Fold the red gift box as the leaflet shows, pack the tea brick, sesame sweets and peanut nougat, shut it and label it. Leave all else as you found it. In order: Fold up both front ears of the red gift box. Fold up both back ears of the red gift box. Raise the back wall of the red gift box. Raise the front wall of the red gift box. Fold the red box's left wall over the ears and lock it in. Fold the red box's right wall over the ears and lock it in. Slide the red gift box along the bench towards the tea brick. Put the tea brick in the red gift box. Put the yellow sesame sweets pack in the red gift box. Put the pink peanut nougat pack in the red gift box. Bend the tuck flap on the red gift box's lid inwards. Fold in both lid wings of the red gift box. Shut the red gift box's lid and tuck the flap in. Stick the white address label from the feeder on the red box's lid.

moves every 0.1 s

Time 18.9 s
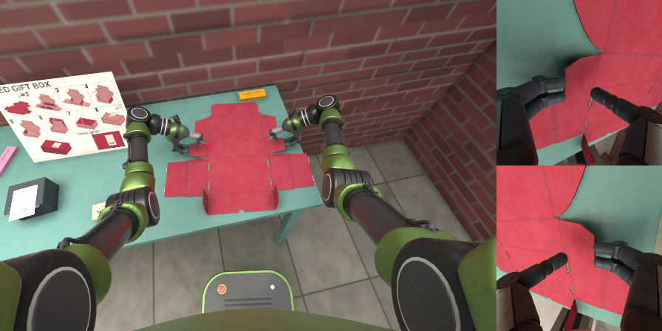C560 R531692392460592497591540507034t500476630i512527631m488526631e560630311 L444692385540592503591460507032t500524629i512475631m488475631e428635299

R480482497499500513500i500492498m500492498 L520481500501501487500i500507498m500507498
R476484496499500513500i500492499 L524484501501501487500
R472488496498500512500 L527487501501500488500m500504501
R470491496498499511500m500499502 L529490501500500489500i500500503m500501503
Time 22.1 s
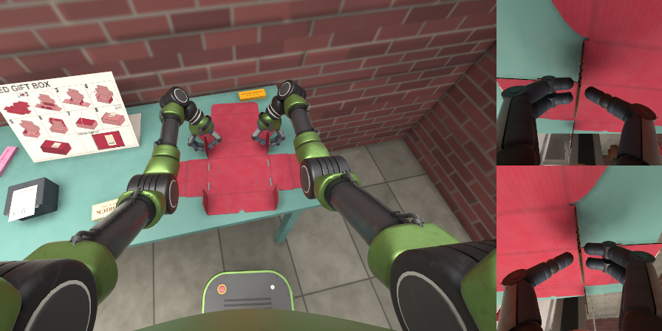C560 R519692388502598479600500507014t500484630i512514631m488515631e545625315 L456692383502598479600500508013t500516629i512485631m488485630e440630307

R500499498t500505500i500494500m500495500 Lt500495500i500505500m500505500
Rt500505500i500494500m500495500 Lt500495500i500505500m500505500
Rt500505500i500494499m500495500 Lt500495500i500505500m500505500
Rt500505500i500495499m500495500 Lt500495500i500505500m500505500
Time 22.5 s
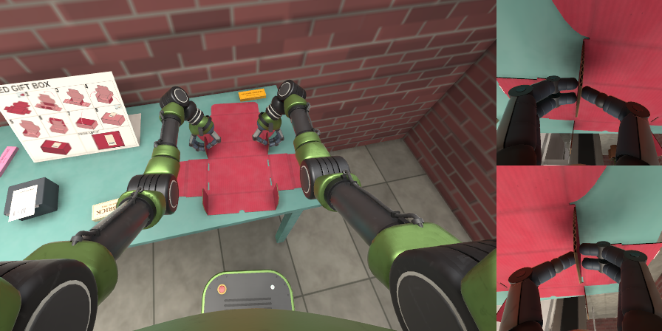C560 R519691388502598479600500507002t500490630i512508631m488510631e545625315 L456691383502598479600500508002t500510629i512490631m488491631e441631307

Rt500500499i500499499m500495500 Lt500495500i500505500m500505500
Rt500504497i500496497m500498498 Lt500497497i500502498m500503498
Rt500511492i500491494m500493495 Lt500490492i500508495m500508495
Rt500518486i500486491m500489491 Lt500484486i500513491m500513491
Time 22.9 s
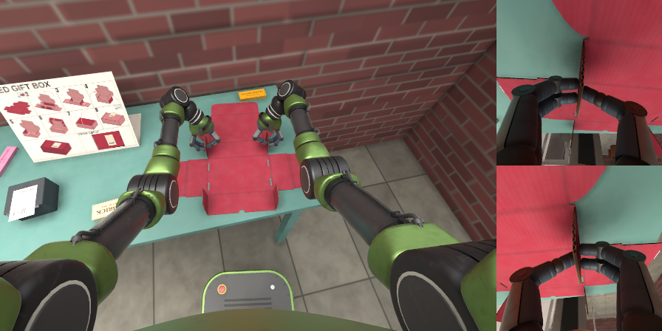C560 R519692388502598479600500507000t500491629i512507630m488507630e545625315 L456691383502598479600500508000t500508629i512492630m488492631e441630307

Rt500518486i500485490m500487491 Lt500483486i500514491m500514491
R500499499502500500500 L500499499501500500500t500483487m500514491
R500499498507500501500 L501499498507500501500
R499500496514500502500t500516488 L501500497514500501500
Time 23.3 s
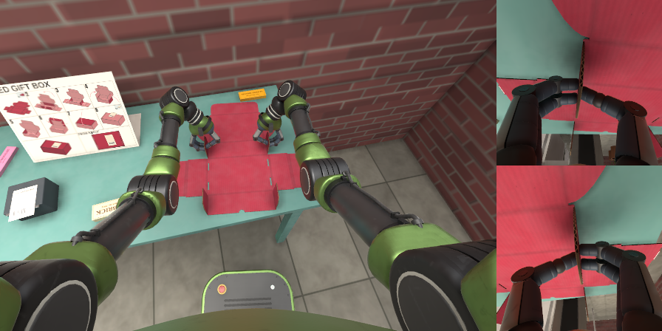C560 R519692388502598480600499508000t500493628i512507630m488507630e545627314 L456692383502598480600500508000t500507628i512493630m488493630e441631305

R500499493518500502500 L502499494518500501500
R500498491520500502500 L501498491520500501500
R500498489521500502500 L501499490521500502500
R500499488523500502500 L502499489523500502500
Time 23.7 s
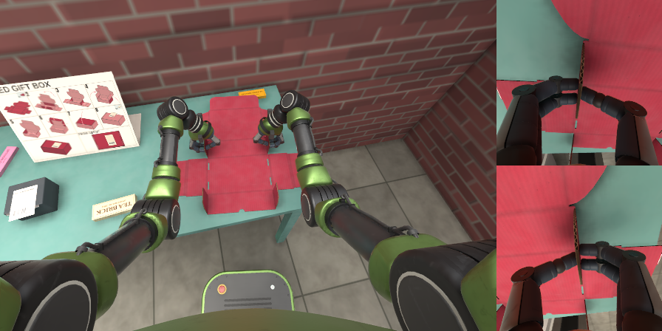C560 R519691387500600504600500508000t500493628i512507630m488507629e547638300 L456691382499600504600500507000t500507628i512493630m488492630e441641292

R500500487525500503500 L502500487525500502500
R500500485527500503500 L502501484528500502500
R501502482529500503500 L502502482530500502500
R501504481531500503500 L502504481531500502500
